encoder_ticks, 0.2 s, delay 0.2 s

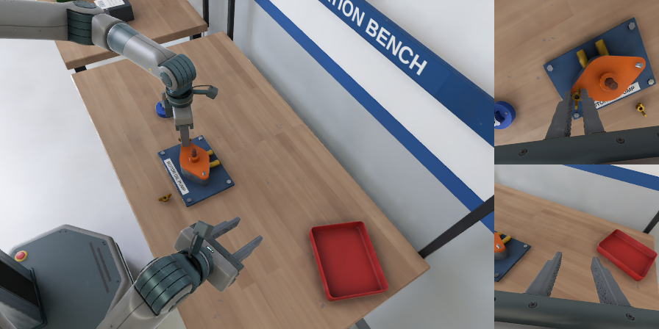R joints 2 39 21 123 -124 75 -8, 590 -438 189, 78 25 -57, 30 -95 0, 55. L joints 70 7 -79 81 -111 95 53, 614 -52 80, 0 0 -100, -31 -95 0, 16. Torso joints 811. Camera 384 -684 910, 35 46 -82, 86 -51 8
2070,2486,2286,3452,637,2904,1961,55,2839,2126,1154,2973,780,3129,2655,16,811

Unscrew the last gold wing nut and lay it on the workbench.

2070,2486,2286,3453,637,2904,1961,55,2842,2131,1161,3004,785,3146,2703,0,811
